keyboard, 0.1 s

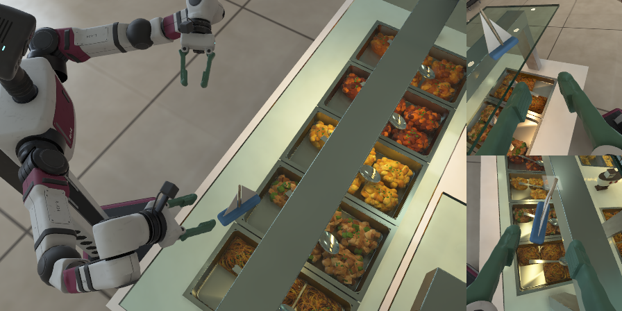R -82 804 303, 63 64 44, 58 0 -81, 58. L -109 807 672, -10 47 -88, -100 -4 9, 35. Camera 954, -1 87 48, 100 1 0

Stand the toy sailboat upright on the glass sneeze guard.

R> z12
